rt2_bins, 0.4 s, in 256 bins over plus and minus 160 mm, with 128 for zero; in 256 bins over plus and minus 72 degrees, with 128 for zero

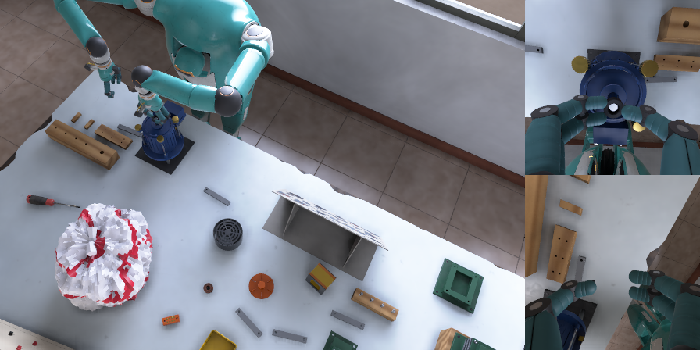R 318 -273 148, -1 0 -100, -91 -41 1, 40, tips 0 -29 129, 12 28 131, -12 28 130. L 393 0 222, 1 0 -100, 0 -100 0, 18, tips 0 20 130, 12 -15 131, -12 -15 131. Base. Camera 1022 740 1529, -42 -19 -89, -48 88 4

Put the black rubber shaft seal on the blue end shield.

0 128 128 128 128 128 128 175 128 128 128 128 128 128 128 128 128 128 128 120 128 128 128 249 128 128 128 128 128 128 128 128 128 128 128 128
